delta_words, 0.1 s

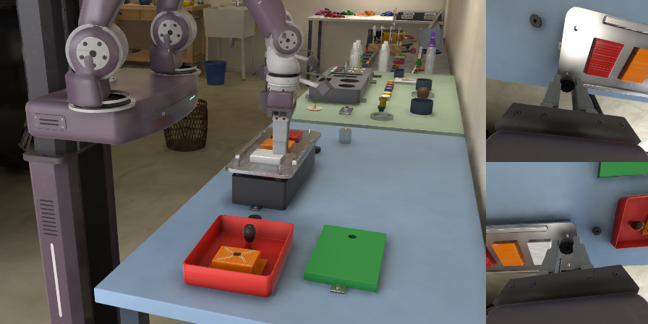R 81 349 1093, -1 100 0, -18 0 -98, 26. L 92 348 1410, -1 100 0, -31 0 -95, 26. Base. Camera 491, 0 33 94, 100 0 0

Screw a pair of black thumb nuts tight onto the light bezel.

R right 1 down 11 tipaway 0 close 26 L down 12 near 1 tipaway 0 close 26 B500500500
